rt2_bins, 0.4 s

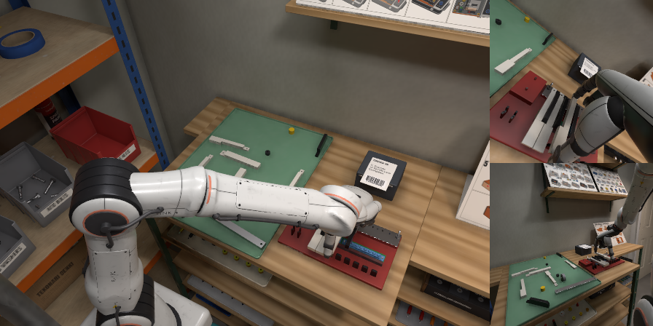R 492 -346 959, 2 0 -100, 100 -8 2, 95, tips 21 -13 176, 21 142 177, 9 64 90, -15 60 80, -31 60 72. Base. Camera -86 -450 1801, 58 38 -71, 47 -88 -9

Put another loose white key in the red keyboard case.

0 128 128 120 129 129 130 106 128 128 128 128 128 128 128 128 128 128 128 128 128 128 128 128 128 128
